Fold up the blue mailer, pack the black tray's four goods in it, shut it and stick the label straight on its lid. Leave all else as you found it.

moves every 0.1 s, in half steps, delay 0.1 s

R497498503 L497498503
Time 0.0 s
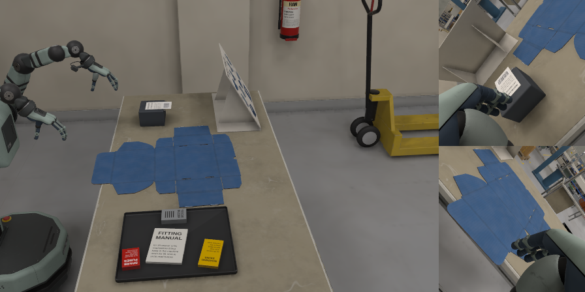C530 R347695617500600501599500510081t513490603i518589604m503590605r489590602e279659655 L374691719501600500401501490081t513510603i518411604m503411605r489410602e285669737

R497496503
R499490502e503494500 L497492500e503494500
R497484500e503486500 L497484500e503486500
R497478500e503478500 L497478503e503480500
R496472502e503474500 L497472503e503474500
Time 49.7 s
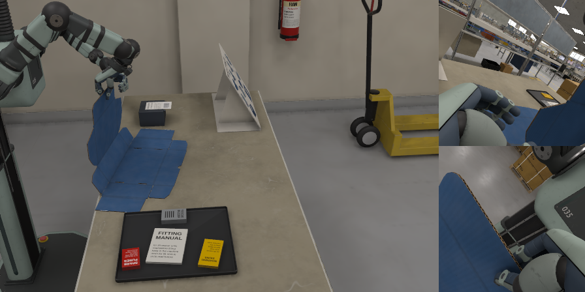C530 R395668643495600500401495491000t514534604i517544606m503542605r490539602e371589619 L388685710484520403401500516035t513485604i518437606m504437605r489436602e314643788

L495498496
L497498495
hold
hold
hold
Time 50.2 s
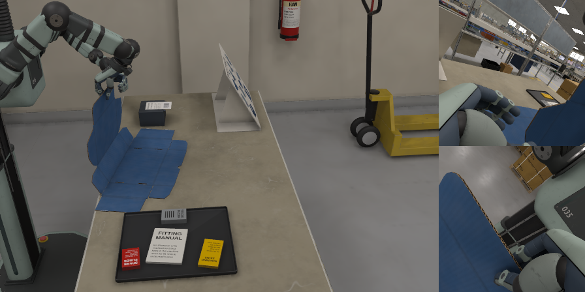C530 R395668643495600500400495491000t514534604i517544606m504542605r490539602e371589619 L388685710484520403401500516035t513485604i518437606m504437605r489436602e314643788

R498500512500508500500 L485504506506498487500
R498500527500516500500 L471512513510494472500
R500498534500522500500 L466514516512492466500
R502498535501526498500 L466514516512494466500
R507498532501532498500 L468514517514494467500
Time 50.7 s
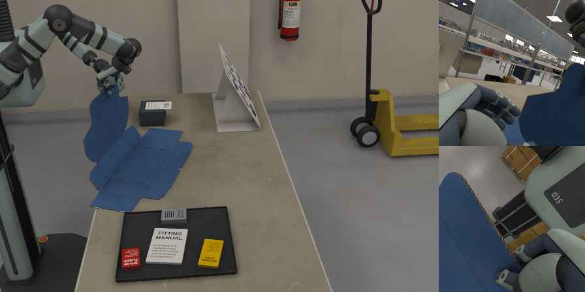C530 R395668650495600500400495504000t514534604i517544606m504542605r490539602e373590617 L383688713493530405402518513035t513485604i518437606m504437605r489436602e309642788

R511498530501536498500 L468514517514494467500
R514498527500536500500 L469514516512494466500
R516500528500534500500 L469516516512494466500
R518498528501534498500t503537475m500490494r501494496 L469516516514494467500
R517498527501536498500 L466514516514492467500
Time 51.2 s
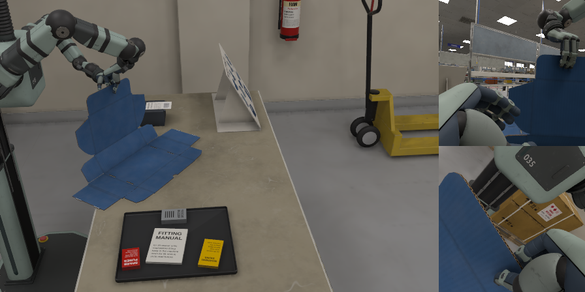C530 R400667659495600502407495536000t514534604i517544606m504542605r490539602e376593613 L375693718510542410412546512035t513485604i518437606m504437605r489436602e303641788

R515498526501536498500 L466514516512492466500
R517498524501534498500 L467516515512494466500
R521498522501534498500 L467516515514494467500
R523498522501536498500e504506485 L467516515514494467500
R523498519501536498500e504504485 L469516516513494469500
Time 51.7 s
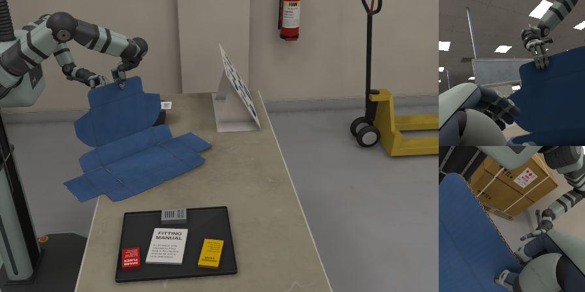C530 R406667666496600503424495565000t514534604i517544606m503542605r491539602e377595611 L367697723531547417430570514035t513485604i518437606m504437605r489436602e301641788

R523498516501534498500 L469516516511494468500
R526498516501534498500 L469518516512494466500
R527498514500536500500 L469518516514494467500
R528498510500536500500 L467518515514494467500
R528498507501534498500t502537476r500495496 L469516513513494469500e521542494
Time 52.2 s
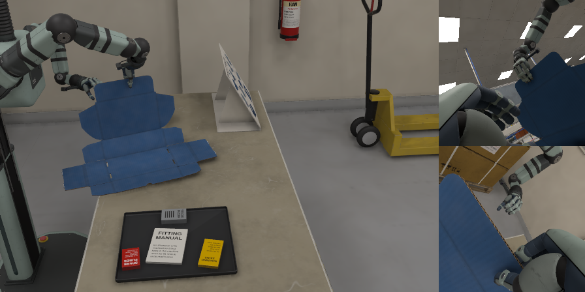C530 R413667671497600504450495586000t514534604i517544606m503542605r491539602e377595608 L359702729550545425453586520035t513485604i518437606m504437605r489436602e306646788

R523498503501526498500 L475512508509496474500e498536493
R514498501501518498500 L482508506507496482500e481524495
R510498500501516498500 L486506504506496487500e480518496
R511498499501514498500 L485506503505498488500e475518495
R514498499501516498500 L486506504505498488500e478516495
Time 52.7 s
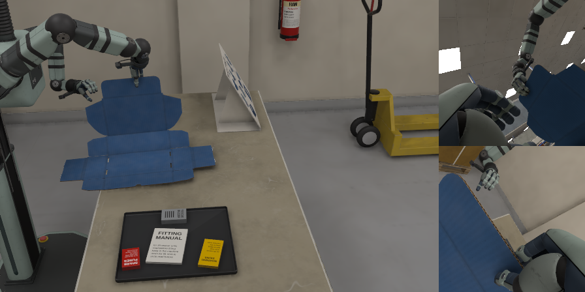C530 R419667672499600505469495595000t513534604i517544606m503542605r490540601e377595607 L355705731561539431471592526035t513485604i518437606m504437605r489436602e306654787

R521498499501524498500 L492504504504498493500e483508496
R528498497500532500500 L497500500e496502499
R532498495500534500500
R532498493501534498500
R533498488501536498500t502536476i497473484r501495498
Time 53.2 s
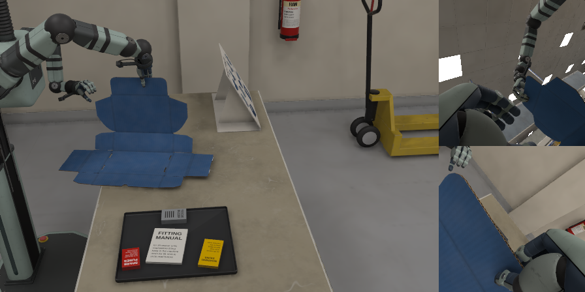C530 R427667672500600505495494600000t513535604i517544606m503542605r490540601e377595607 L353706732563537432474593527035t513485604i518437606m504437605r489436602e303656786

R533498485501536498500
R530496483500536497500
R529496480498536499500
R529498477500534500500
R526500478501530498500r501493496
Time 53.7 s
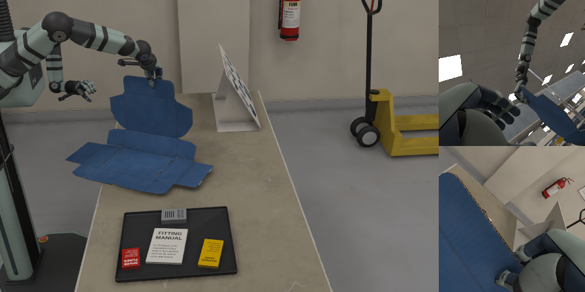C530 R436667668502600505529495596000t513534604i518544606m503542605r489541602e375593605 L353706732563537432474593527035t513485604i518437606m504437605r489436602e303656786

R514498486501518498500
R502498494
R498498499500502500500
hold
hold
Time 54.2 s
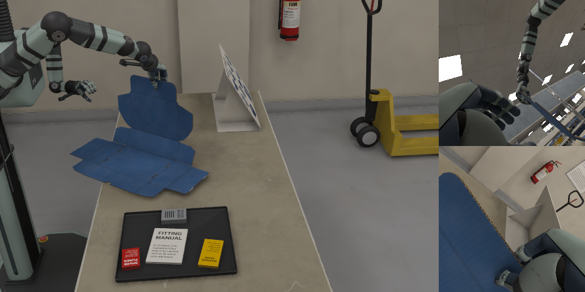C530 R439667666502600505540494592000t513534604i518544606m503542605r488540602e375592605 L353706732563537432474593527035t513485604i518437606m504437605r489436602e303656786

R497498497r503492496
hold
R496498499
R496498502 B500498500
R498498506 B500496500
R498498506 B500494501
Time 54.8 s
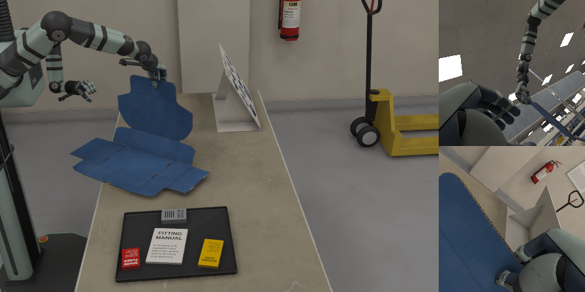C530 R439667667502600505539494592000t513534604i518544606m503542605r490540602e375592605 L353706732563537432474593527035t513485604i518437606m504437605r489436602e303656786

R498498509 B500493501
R497500513 B500491501
R496500517 B500490501
R496498520 B499488501
R495498522500502500500 B499487501
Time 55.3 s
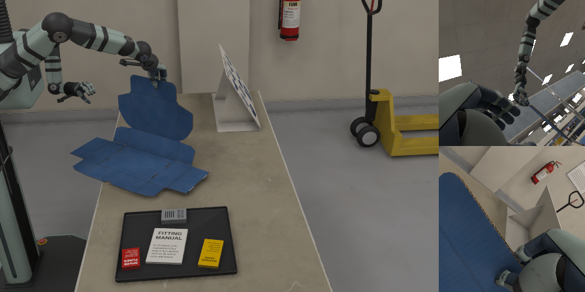C530 R439667667502600505539494592000t513534604i518544606m503542605r490540602e376593603 L353706728564537432474593527035t513485604i518437606m504437605r489436602e302656781

R495498522 B500486502
R495498525 B500485502
R497500526 B500485501
R497500526 B500484501
R496498527 B500484502
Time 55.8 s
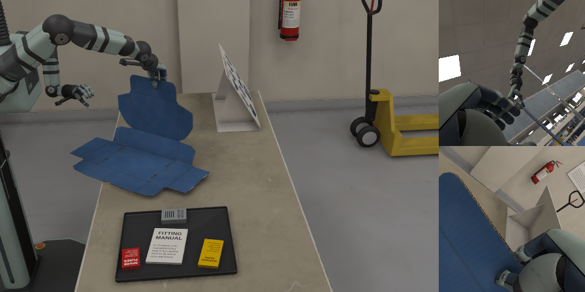C530 R439667667502600505539495592000t513534604i518544606m503542605r490540602e377594601 L353706721564537433474593527035t513485604i518437606m504437605r489436602e302656774

R496498527501502498500 B499484502
R496498527 B499485501
R494498526 B500485501
R495498525 B500485502
R498500522 B500486502
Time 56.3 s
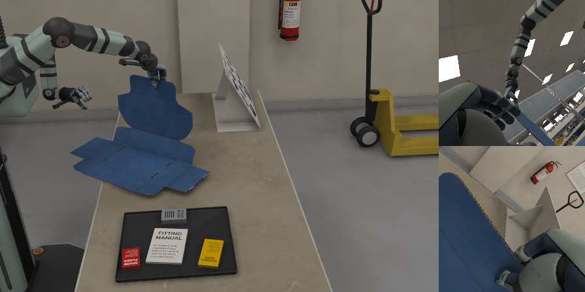C530 R439667667503600505539494592000t513534604i518544606m503542605r490540602e378595598 L353706712564537433474593527035t513485604i518437606m504437605r489436602e302656765

R496500520 B500487501
R495498519 B499489501
R496498517 B499490501
R496498515 B500492501
R497498510 B500493501
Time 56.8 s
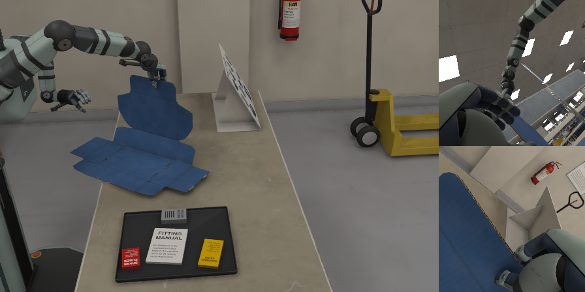C530 R439667667503600505539494592000t513534604i518544606m503542605r490540602e379597596 L353706705565537434474593527035t513485604i518437606m504437605r489436602e302656758

R498498506500502500500 B500495501
R497498503 B500497500
hold
Rt502536477i497473484m501490495
hold
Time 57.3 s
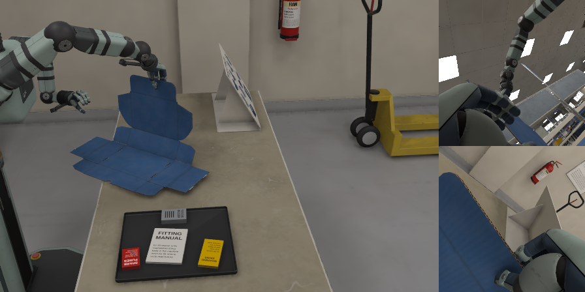C530 R439667667503600505539494592000t513534604i518544606m503542605r490540602e379598596 L354706703565537434474593527035t513485604i518437606m504437605r489436602e302656756

hold
hold
R507498482500514500500
R513498469500528500500i497473483m502489493r502492495
R515498463501532498500
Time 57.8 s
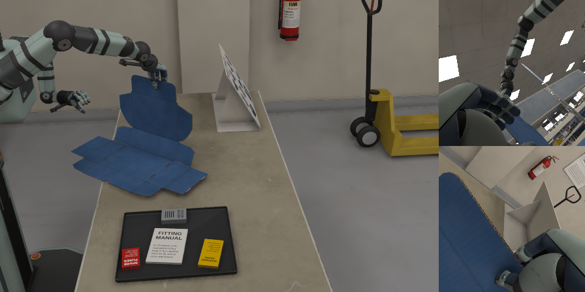C530 R440667665503600505546495589000t513534604i518544606m502542605r490540602e379597595 L354706704565537434474593527035t513485604i518437606m504437605r489436602e302656756

R515496460501532498500
R513496459498534499500m501491495r500494496
R510498459498534499500
R507498459500532500500
R507498457501532498500i497474484m497492496
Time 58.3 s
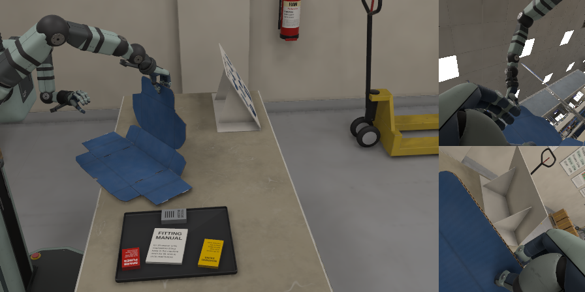C530 R444667655504600504571495570000t513534604i518543605m507542605r490541601e376592592 L354706704565537434474593527035t513485604i518437606m504437605r489436602e302656756

R504498457500532497500
R504496457498532499500m498491495r502492496
R506498458500532500500m501489494
R507498459500532500500
R505498463498530499500
